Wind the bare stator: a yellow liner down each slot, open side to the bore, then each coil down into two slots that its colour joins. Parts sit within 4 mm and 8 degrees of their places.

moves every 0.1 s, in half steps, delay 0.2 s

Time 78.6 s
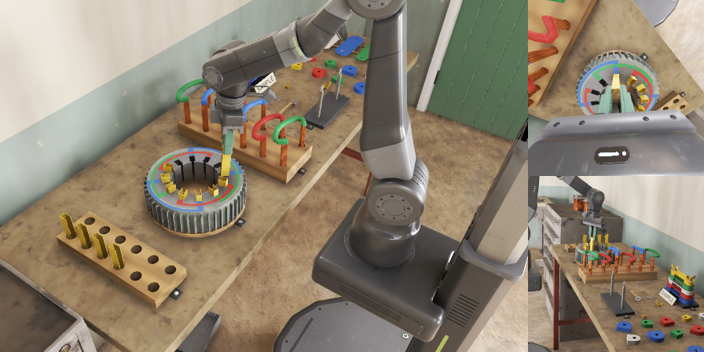C542 R485686468496600495522496402013e545566435

R500556498
R502546500
R502530500
R502516498500500500511
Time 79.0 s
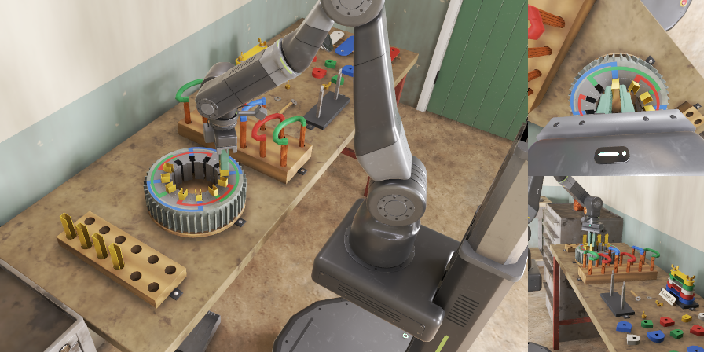C542 R484697467500600501522500402013e536570436

hold
R502500500
hold
hold
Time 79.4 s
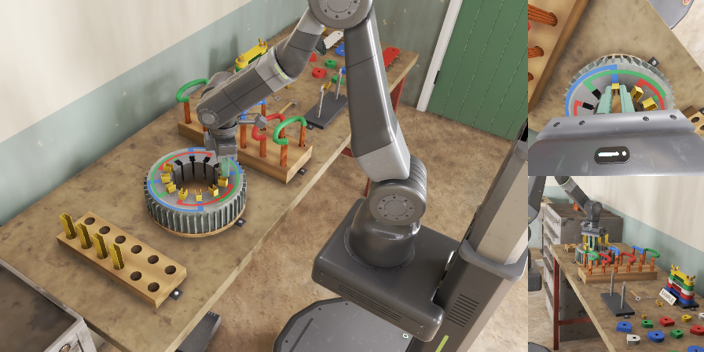C542 R484700467500600501521501402021e535570436

hold
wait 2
R502484500
R502468498500498500500
R498454494500494500500
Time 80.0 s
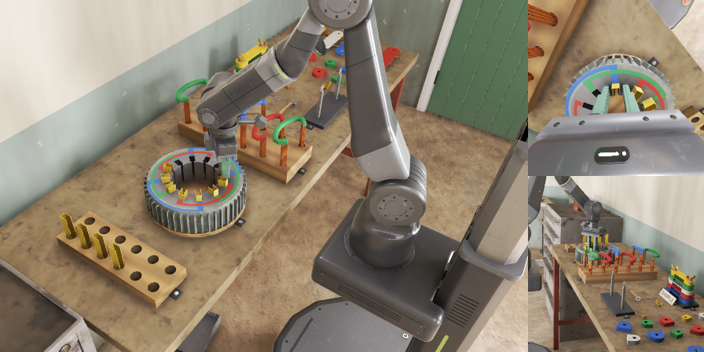C542 R484699467500600501522500402024e536570436

R491452487500488500500
R474468468500468500500
R456488447500444500500
R435496425500420500500
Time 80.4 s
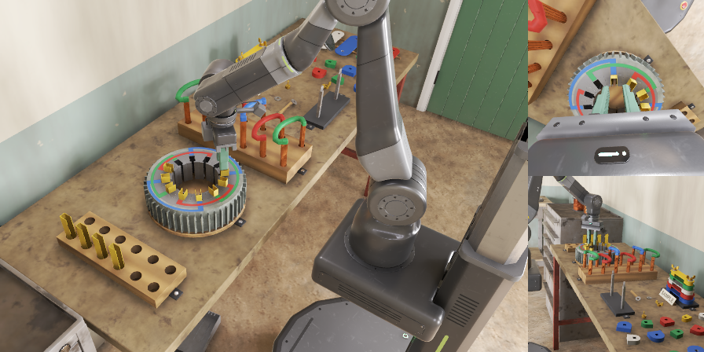C542 R481691463500600501534501406024e541568433

R424498411500402500500
R421500402498396500500
R419500402498396500500
R419500402498396500500
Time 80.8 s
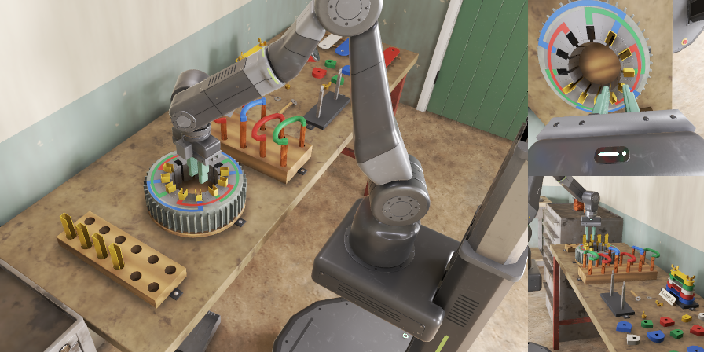C542 R465690445500600501585500448024e533571426

R419500402498394500500
R419498402498394502500
R418498404498396502500
R424498409500400500500
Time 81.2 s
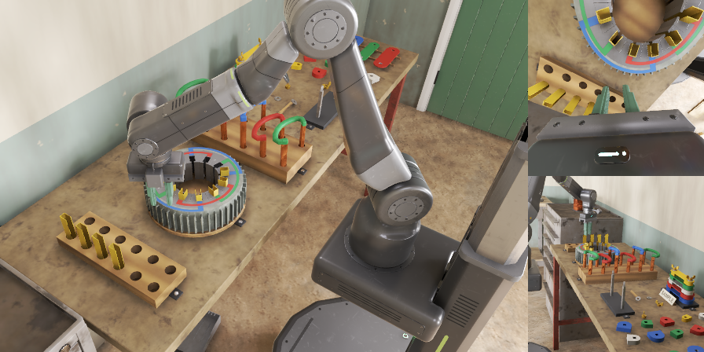C542 R447690424500600500597500524024e522577417

R430502417500408500500
R448510436498430500500
R467522460498454502500
R485536481500476502500
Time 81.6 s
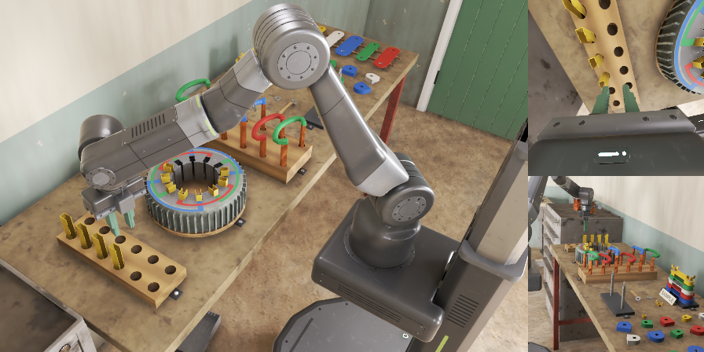C542 R432692406501600500562499578024e511585409

R496546494500492502494
R502542500
R504526502
R504512500
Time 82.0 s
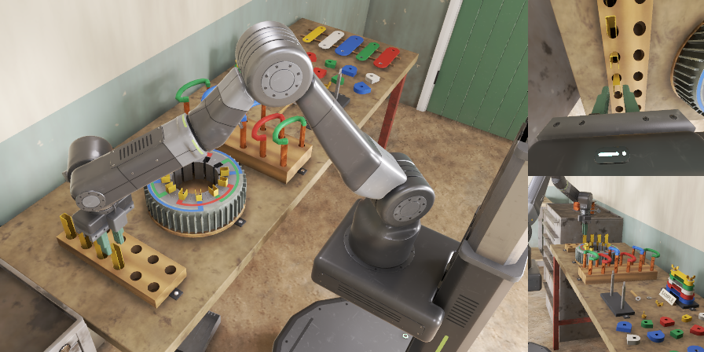C542 R430700403500600500553500585024e507590407

hold
R502498500
hold
hold
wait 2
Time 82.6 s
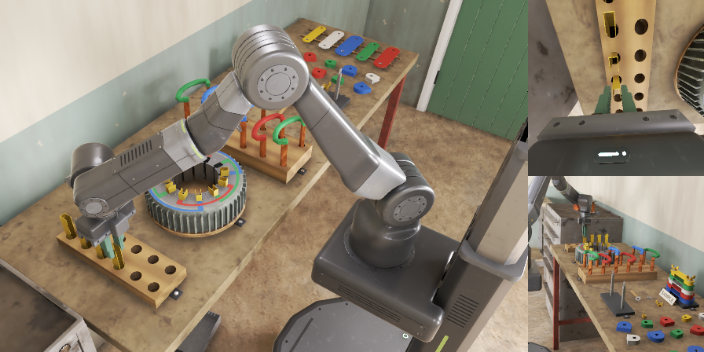C542 R430702404500600500553500585018e506590406

hold
R502498502
hold
hold
R504496500
hold
R502498500500500500497
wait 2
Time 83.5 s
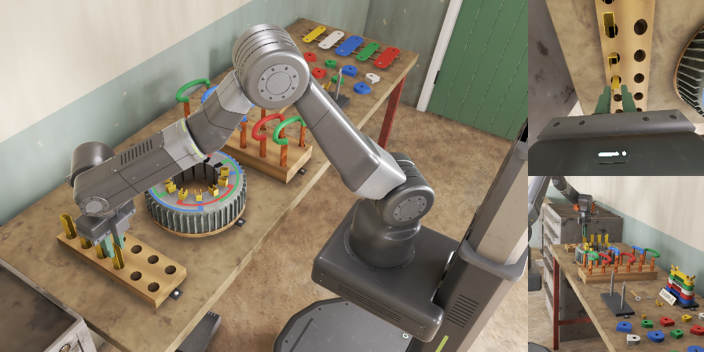C542 R430702404500600500553500585018e506590407

hold
hold
R504498500500500500497
hold
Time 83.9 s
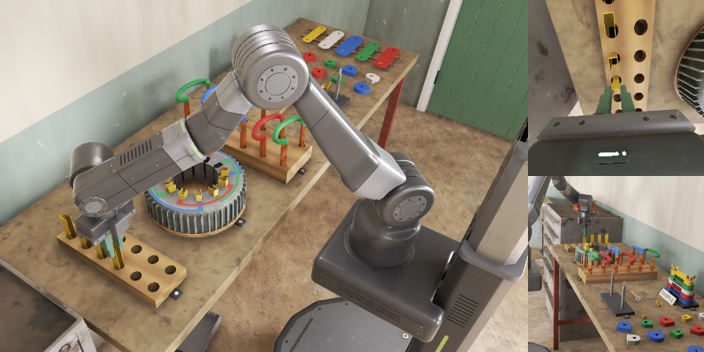C542 R430702404500600500553500585015e506590407

R502498500500500500497
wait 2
R504496502
R504482502
R502464500
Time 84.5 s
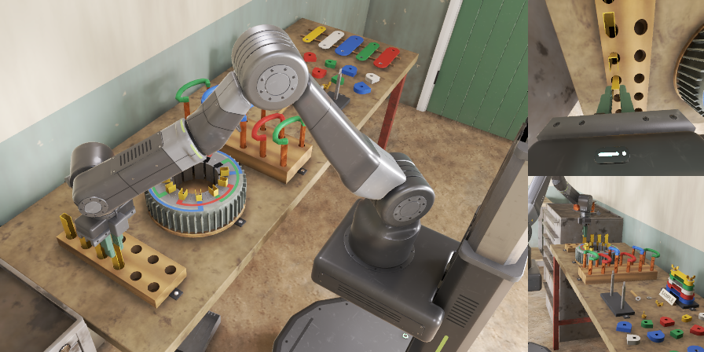C542 R430702404500600500553500585013e506590407

R504436502
R508412507500504500500
R518398525500518498500
R533402546500532496500
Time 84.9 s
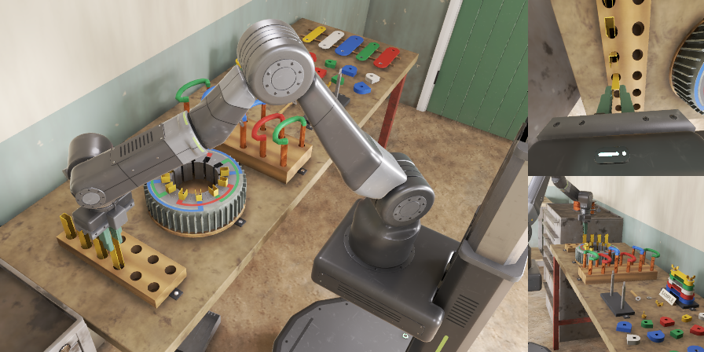C542 R430692404500600500554500584013e512585408

R551422572500550494500
R566448593498564494500
R571474603498570494500
R573492605499574492500
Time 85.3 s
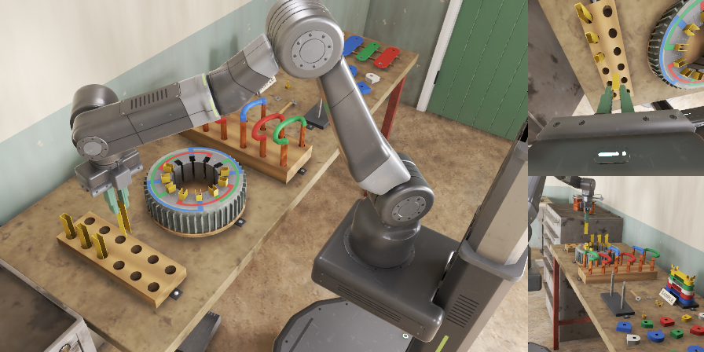C542 R438674416503600500576498565013e523576416

R573500605497574492500
R573500605496574494500
R575498605496574494500
R573500603494574494500
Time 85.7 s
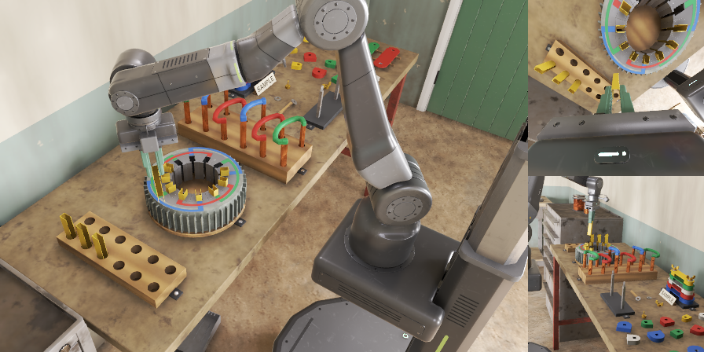C542 R453672439507600494599494516013e532571426

R571506605494574496500
R569514603494574498500
R566530597494568498500
R556542586494560498500
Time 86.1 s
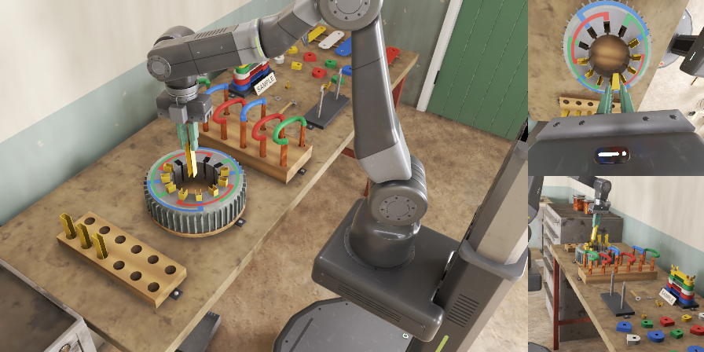C542 R469673461505599486592490461013e539568436

R540538561496544498500
R525526538498526500500
R513512515500512500500
hold
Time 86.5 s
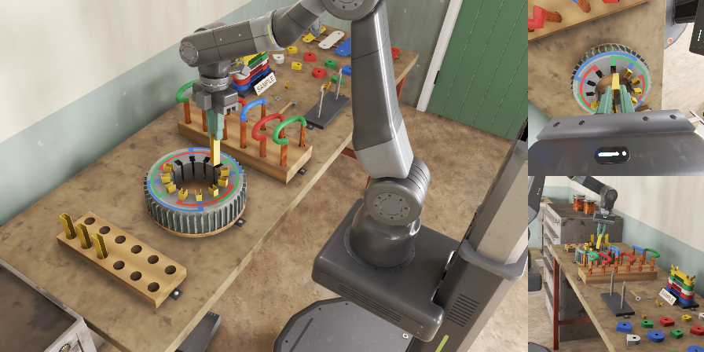C542 R479681477500598481569487429013e540569443

hold
hold
hold
hold
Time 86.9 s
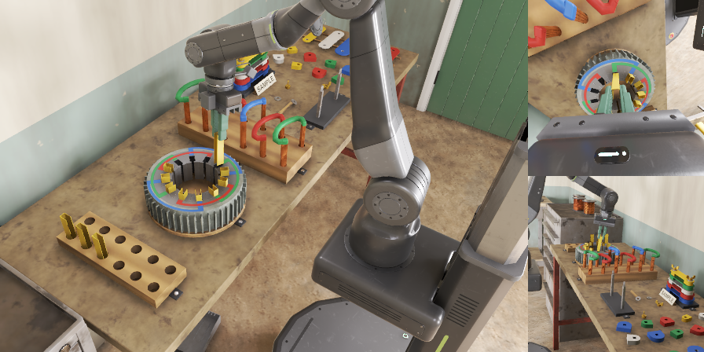C542 R480682479499598481567487427013e540569443

R500500498
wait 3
R502504498
R502508500502500502500
R504506502
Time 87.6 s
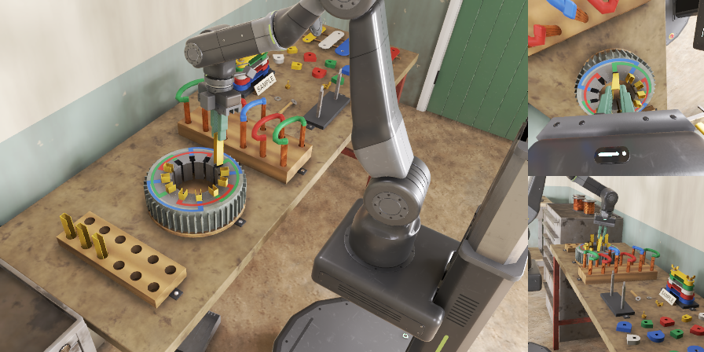C542 R480682478499598481567487427013e539570443

R504502504
R502502498508500499500
R501504492516498499500
R501504492512498499500
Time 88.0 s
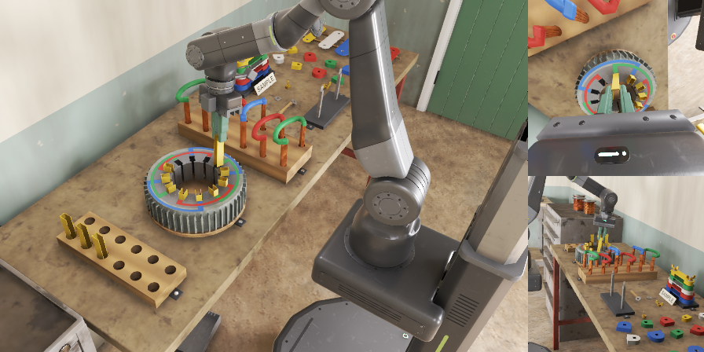C542 R480684479498598482567488427013e539569443

hold
hold
hold
hold
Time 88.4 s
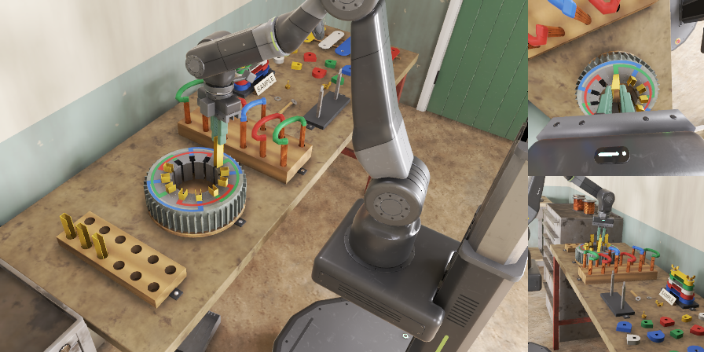C542 R480684478499599489568492427013e540569441

R501510490512500501500
R499524484520500499500
R499540484518500499500
R501554492510500499500
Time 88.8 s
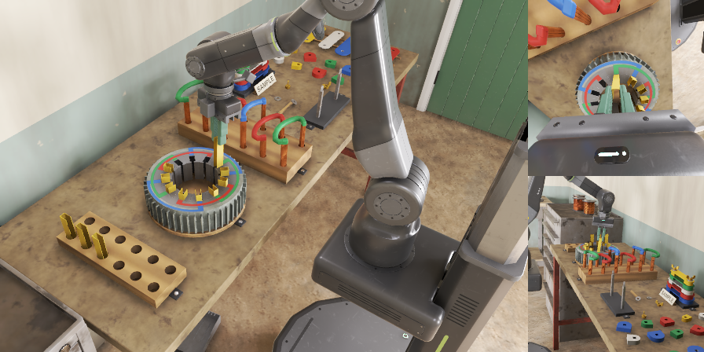C542 R480686477499600494568496426013e539569439

R502556498
R502548498
R502530498
R502516498500500502511
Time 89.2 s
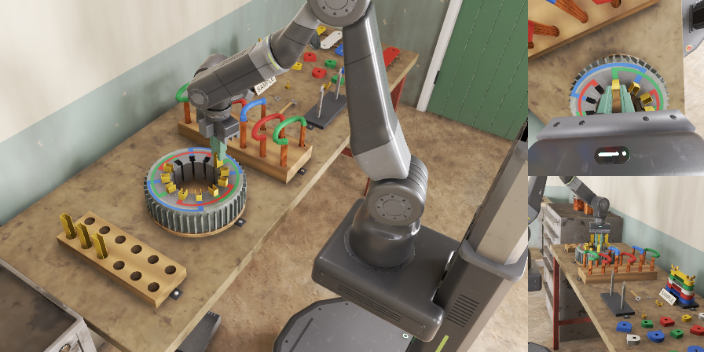C542 R480697475501600501568500426013e532572440

R502506500
hold
hold
hold
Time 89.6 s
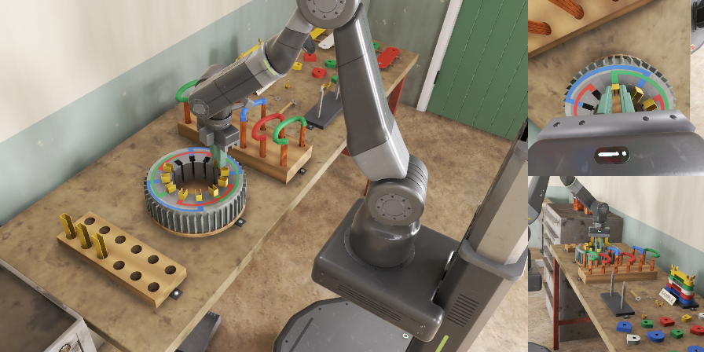C542 R480700475500600501568501426013e531573441

hold
hold
hold
hold
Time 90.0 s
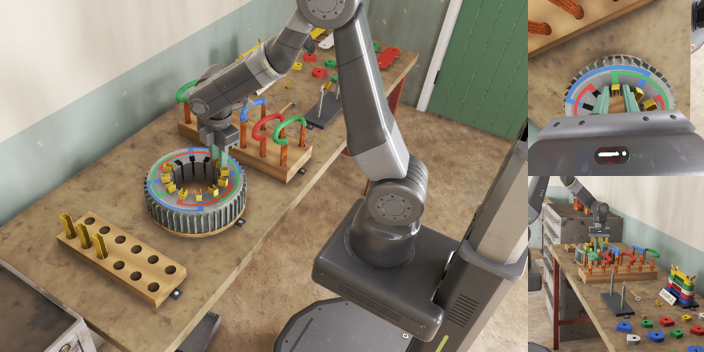C542 R480701475500600501568501426024e531573441

R502486498
R502470498
R498458496500496500500
R493456489500492500500
R478470474500480500500
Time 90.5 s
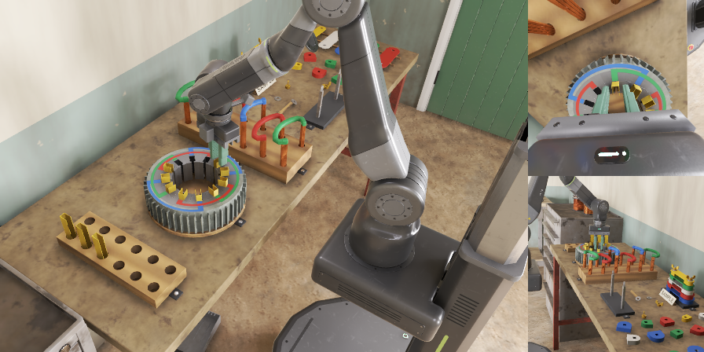C542 R479695475500600501568500427024e535571439

R459488455500464500500
R440498436500448500500
R427498421500436500500
R422500412500430500500
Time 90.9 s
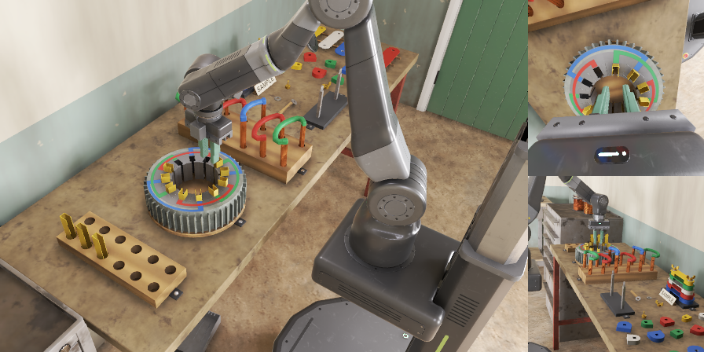C542 R471691466500600501584501446024e533571435

R420500410498428500500
R420498412498428500500
R420498412500428500500
R422498412500430500500
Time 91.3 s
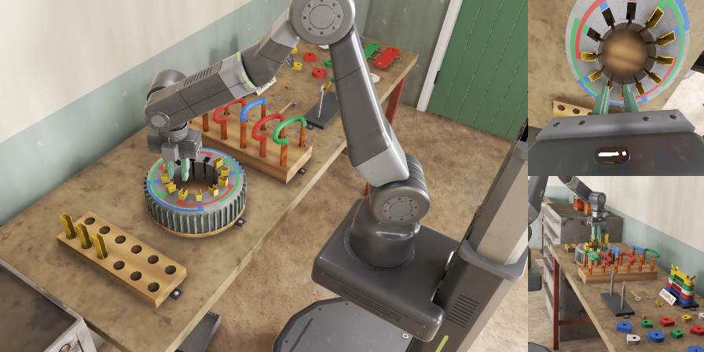C542 R453691447500600501600500497024e524575427

R422498412498430502500
R422498412498428502500
R422500414498430500500
R425500419498434500500
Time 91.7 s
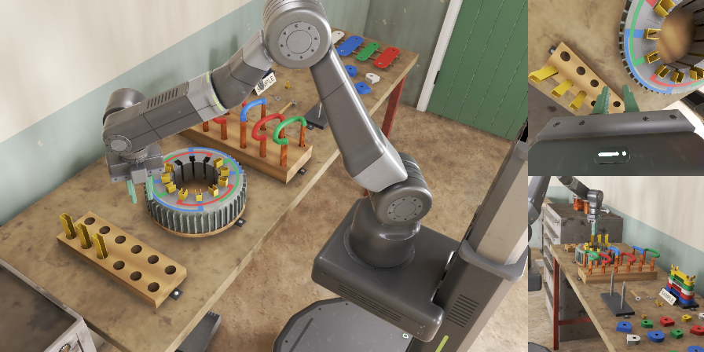C542 R436691428500600500587500549024e513582419

R435500427500440500500
R454508447500456502500
R470520466498472502500
R487534485498486502500
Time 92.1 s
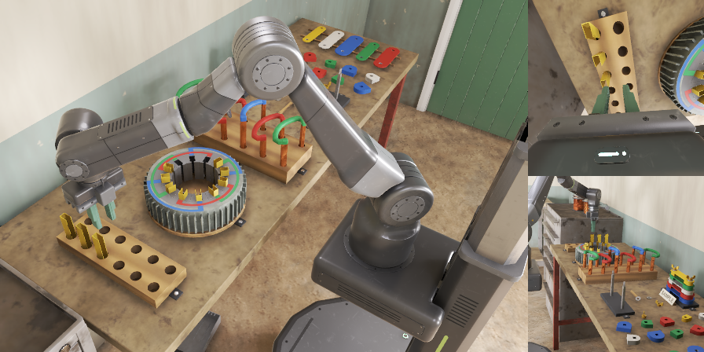C542 R421692412500600501559499581024e504591411

R498542496500496500494
R504536500
R502524500
R502508502
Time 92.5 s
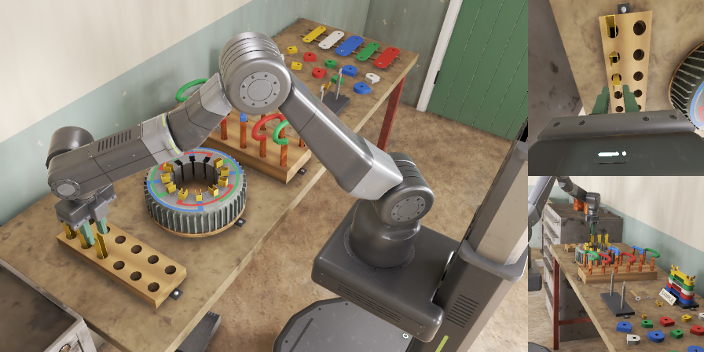C542 R419701410501600500554500584019e500596409

R502500502
hold
hold
hold
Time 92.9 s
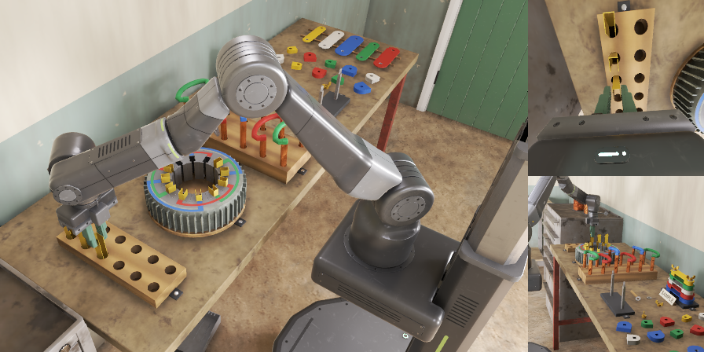C542 R419702410500600500554500584018e499596409

hold
hold
hold
R504498502
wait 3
R502496500500500500497
hold
hold
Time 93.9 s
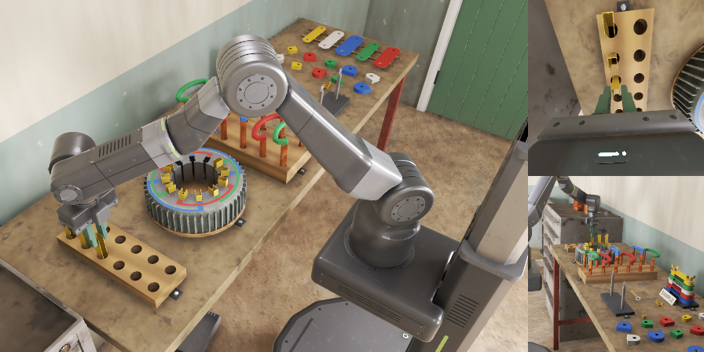C542 R419702410500600500554500584018e499596410

hold
R504498500500500502497
hold
R502498500500500500497
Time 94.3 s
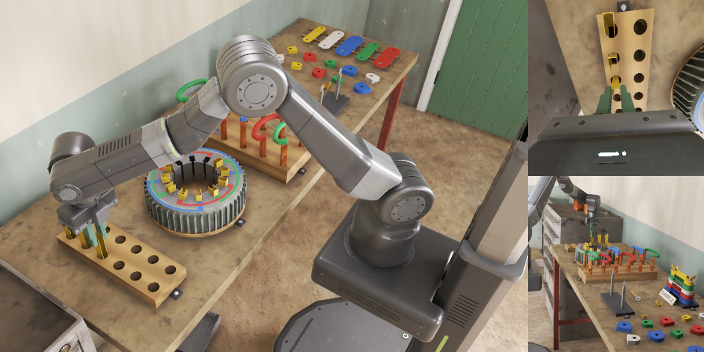C542 R420702410500600500554500584013e500596410

hold
R502492500
R504478500
R504452502
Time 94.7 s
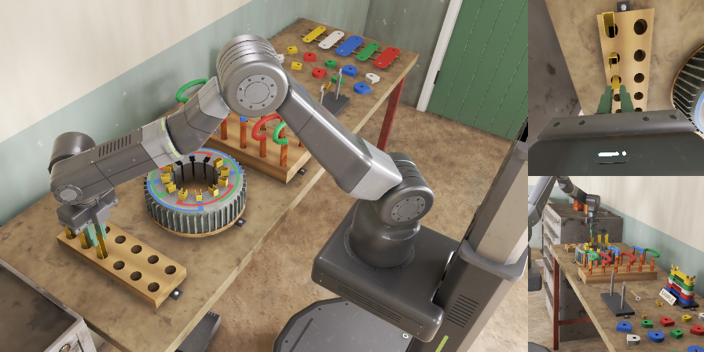C542 R419701410500600500554500584013e500596410

R504424504
R513406517500508500500
R528402536500518498500
R544416559500530496500
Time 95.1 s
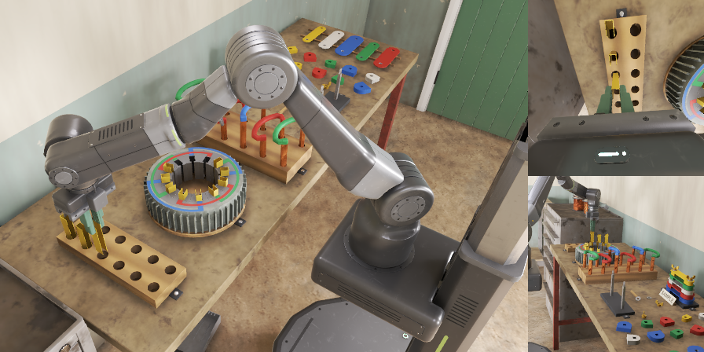C542 R420687412500600500556500583013e505590411

R559444580500540494500
R570470597499548492500
R573486603499552492500
R573496603499554492500
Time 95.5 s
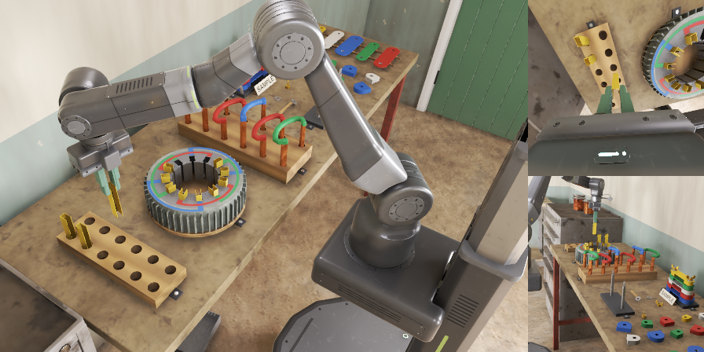C542 R432674428504600499577498564013e515581420

R575498601499554492500
R575498601497554492500
R575498601497552492500
R573500603496552494500
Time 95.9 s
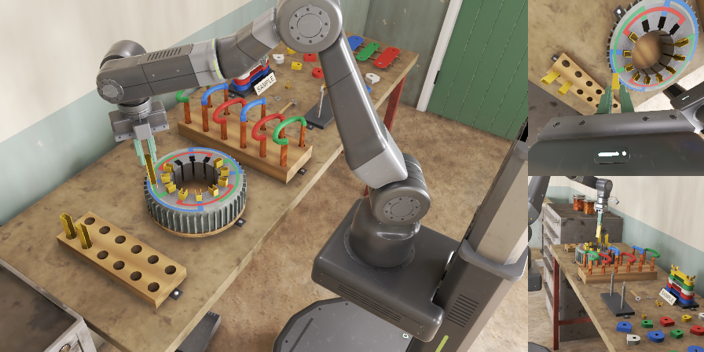C542 R447674450509599494596493529013e523576430

R573504601494554494500
R570514597494550494500
R562528588496546496500
R549534570496536498500
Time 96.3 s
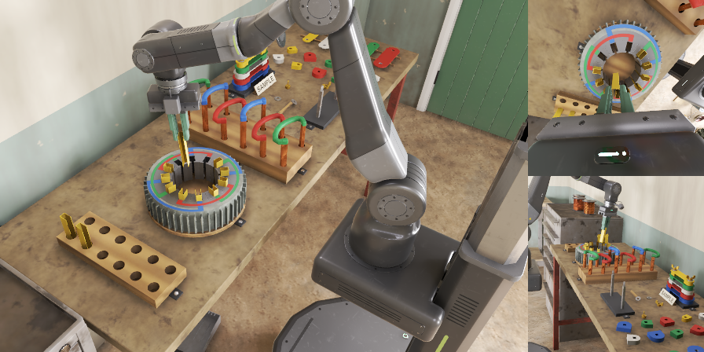C542 R463675472510599486599489490013e529574440

R535528546498524498500
R520518523500514498500
hold
R502500500
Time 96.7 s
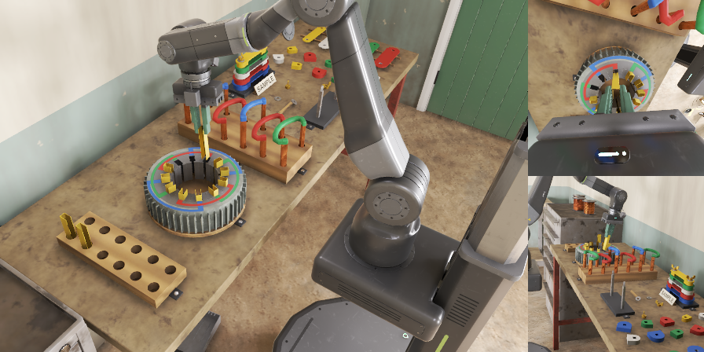C542 R470682483508598482595487471013e529575447

hold
hold
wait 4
R500504498
R500508498
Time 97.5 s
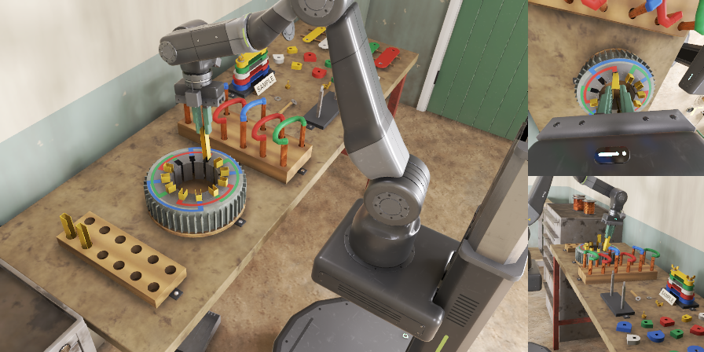C542 R470682483508598483595487470013e529575447

R500506502
R502502504
R504504498508500505500
R505506492514498507500
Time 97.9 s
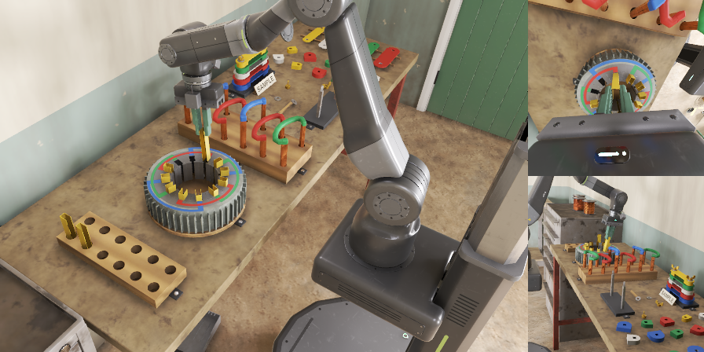C542 R470683484508598483595487470013e528575447

R505502492512498505500
hold
hold
hold
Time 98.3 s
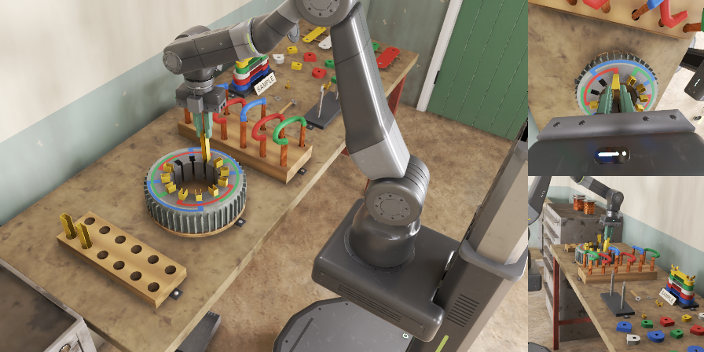C542 R470684483505599490595492470013e531574445

hold
R505510492510500507500
R509524485519500509500
R507542484516500507500
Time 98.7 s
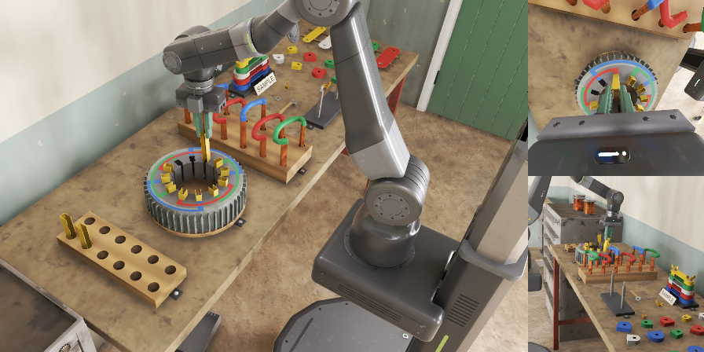C542 R471685482504600492595494470013e531573444

R505554492508500505500
R502556498
R502546498
R502530498
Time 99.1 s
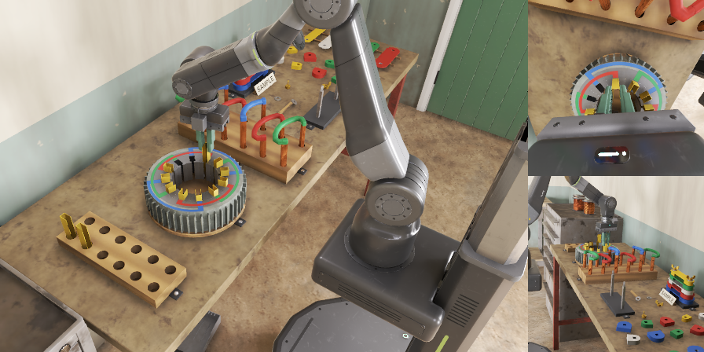C542 R472696480500600500595500470013e529574443

R502516498500500500511
hold
R502500500
hold
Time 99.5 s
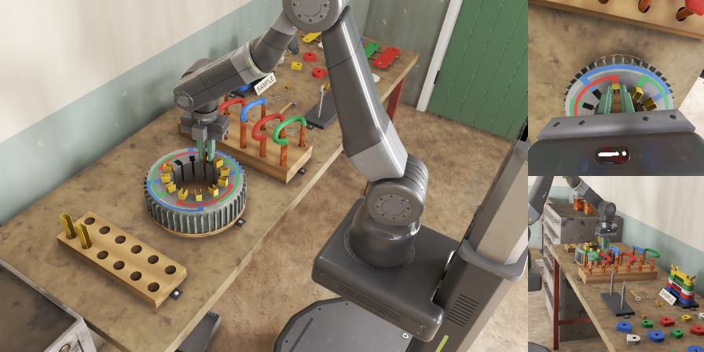C542 R471700480500600500595500470013e526576444

hold
hold
hold
hold
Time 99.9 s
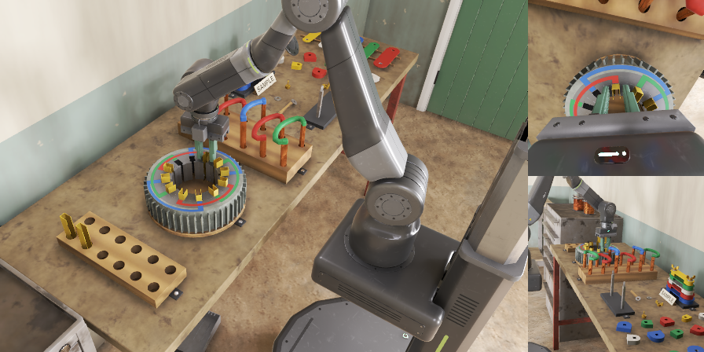C542 R471700480500600500595500470024e526576444

hold
hold
R502486498
R502472498
R498460496500498502500
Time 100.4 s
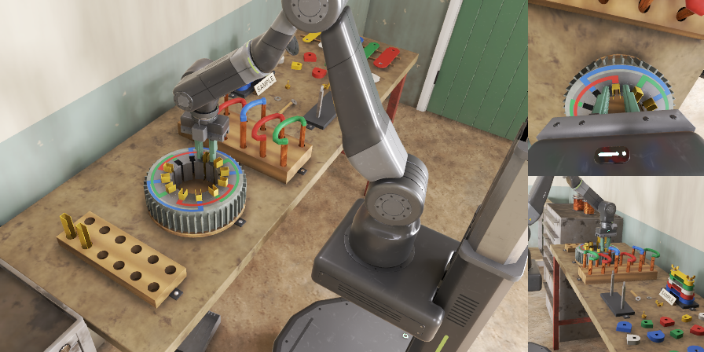C542 R472700480500600500595500470024e526576443

R493456491500494500500
R476468474500484500500
R457488455500474500500
R438498436500462500500
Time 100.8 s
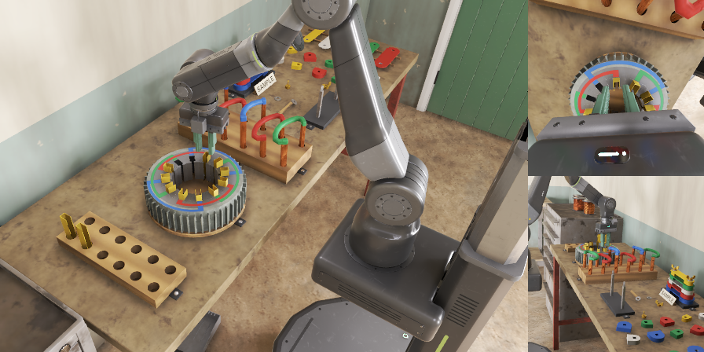C542 R470692479500600500596500473024e530573441

R425498423500454500500
R420498414500450500500
R418500414500450500500
R418500414500450502500
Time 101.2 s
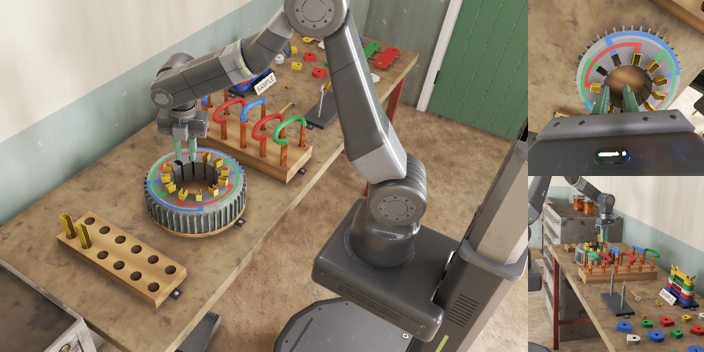C542 R456691464500600500600500503024e522577434

R418498414500450502500
R418498414498448500500
R418498414498448500500
R418498416500450502500
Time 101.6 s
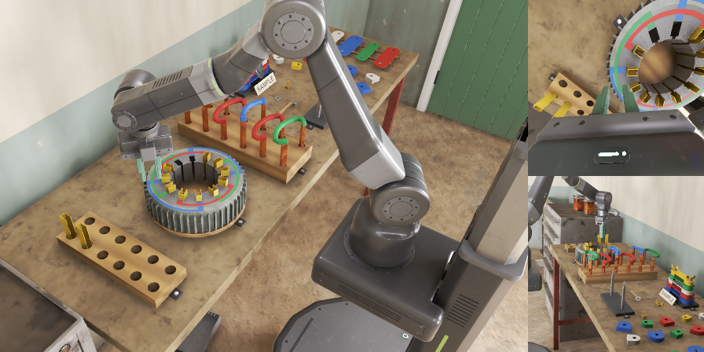C542 R437691446500600501592500540024e512584426

R420498416500450502500
R425498421500454500500
R433500429498458500500
R449510448498468502500
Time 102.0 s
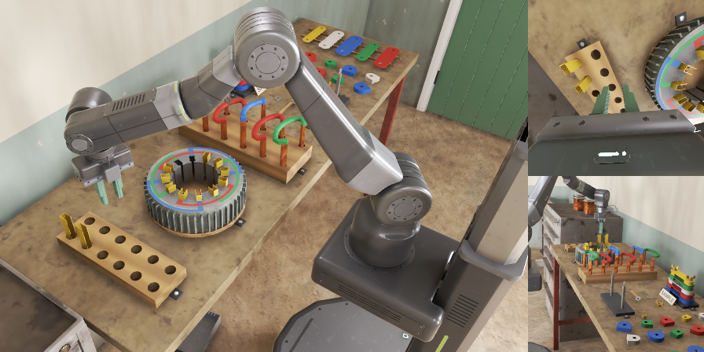C542 R419691427500600501570499571024e501593417

R468520468500480502500
R487534485500490502500
R498542496500496502494
R502536500
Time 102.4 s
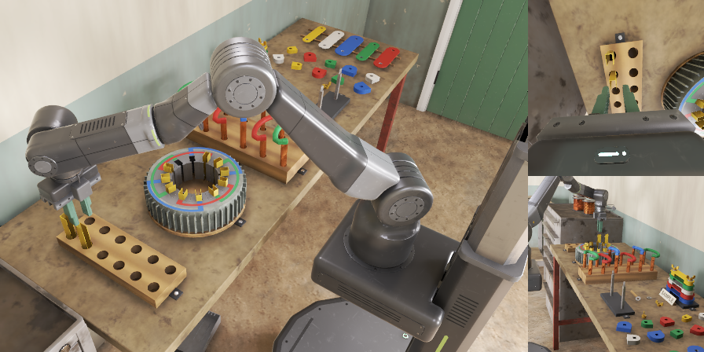C542 R409695417500600500554500584024e494601413

R502522500
R502510500
hold
hold
